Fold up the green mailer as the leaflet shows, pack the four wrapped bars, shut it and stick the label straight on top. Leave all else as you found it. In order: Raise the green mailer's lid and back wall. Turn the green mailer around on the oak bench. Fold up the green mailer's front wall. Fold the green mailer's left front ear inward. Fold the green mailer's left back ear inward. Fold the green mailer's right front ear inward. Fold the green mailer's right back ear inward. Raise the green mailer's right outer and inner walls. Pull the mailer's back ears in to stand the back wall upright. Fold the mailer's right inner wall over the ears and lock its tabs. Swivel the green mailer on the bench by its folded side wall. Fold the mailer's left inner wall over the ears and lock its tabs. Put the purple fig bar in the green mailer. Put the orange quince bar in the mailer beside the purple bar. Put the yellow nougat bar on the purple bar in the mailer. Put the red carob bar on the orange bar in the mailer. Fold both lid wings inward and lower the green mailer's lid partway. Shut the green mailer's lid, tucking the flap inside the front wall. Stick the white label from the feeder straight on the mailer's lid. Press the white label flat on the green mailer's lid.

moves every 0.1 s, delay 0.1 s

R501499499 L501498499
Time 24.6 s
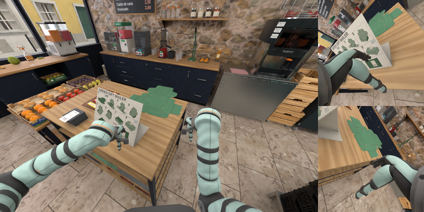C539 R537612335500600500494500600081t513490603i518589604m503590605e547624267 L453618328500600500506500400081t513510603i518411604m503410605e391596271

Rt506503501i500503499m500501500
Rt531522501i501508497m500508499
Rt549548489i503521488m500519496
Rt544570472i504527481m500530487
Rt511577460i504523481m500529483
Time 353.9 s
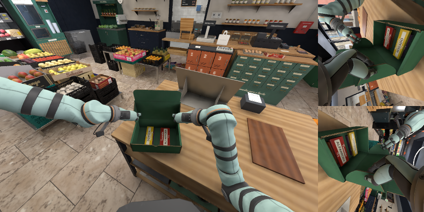C542 R525597333503569573400499505000t514532603i518542604m503542604e571622267 L471597335502569572400500503000t513466603i518457604m504457604e397519281

R500511489509499499500 L501511489509501500500
R500511490509499499500t503528485m497491494 L501511490509501500500
R499512492508499499500 L500511492508501500500
R499512494507499500500 L500512494507501500500i498520488m500507496
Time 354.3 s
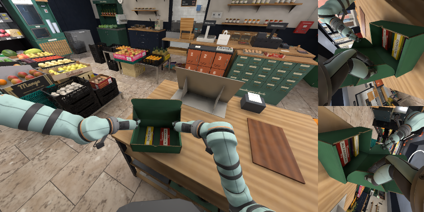C542 R524600328504559580400500505000t514532603i518542604m507542603e573627254 L471600331503559580400500503000t513466603i518457604m504457604e392527281

R500513497506500500500 L501513497507501500500
R501513499506500499500 L501513499506500500500
R501512501506499499500 L500512501505500500500
R501512503505499500500e501501483 L500511503505501500500
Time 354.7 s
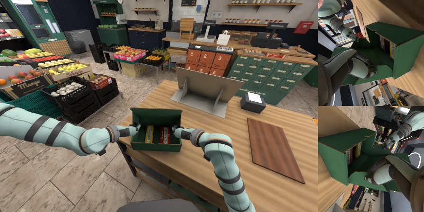C542 R524606326504549587400500505000t513532603i518542604m507542603e574629242 L470606329503549587400500503000t513466603i518457604m504457603e391535282

R501512503504500500500e500501486 L500511504504501500500
R501511504504500500500e503500489 L500511504504500500500t503475487i498518490m500507497
R501511504503500500500e503500492 L500511504503500500500t503474486i498519489
R501510504502499499500e503500494 L500509505502500500500t504473485i498520488m501508496
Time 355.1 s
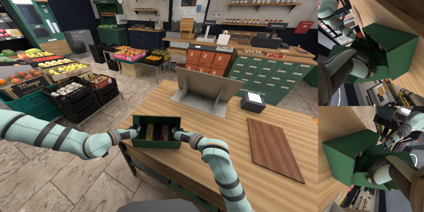C542 R525610328504542591400499505000t513532603i518542604m507542603e575630236 L470610330503542591400500504000t512466603i518457604m503457603e390542284

R501509504502499499500e503500496 L500508504502500501500
R501507503502500500500t505528485 L501507503502500501500t503475487i498518489m501507496
Lt502480491i499515492m500505498
hold
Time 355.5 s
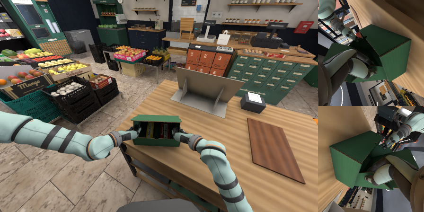C542 R525614329504539592400500505000t513532603i518542604m507542603e576630234 L470614332503539592400500504000t512466603i518457604m504456603e391547285

Lt503476489i499517491m501506498
Lt504473486i500519489m501507497
Lt503478489i500515492m500506497
R500500500 Lt501493497i500506498m500502499
Lt500501500i499500500m499500500
Lt500502500i499499500m500499500
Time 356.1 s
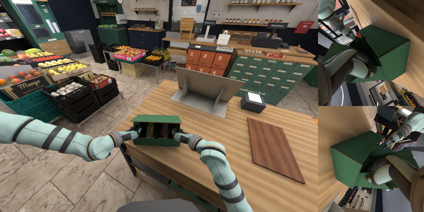C542 R525614330504538592400500505000t513532603i518542604m507542603e577629233 L470614332503538592400500504000t512467603i517457604m504456604e391547285

Lt500502500i500498500m500498500
Rt505528485m498490494 L500499500t500502500i500497500m500497500
Lt500505500i500493500m500493500
Lt501508501i500491501m500491501
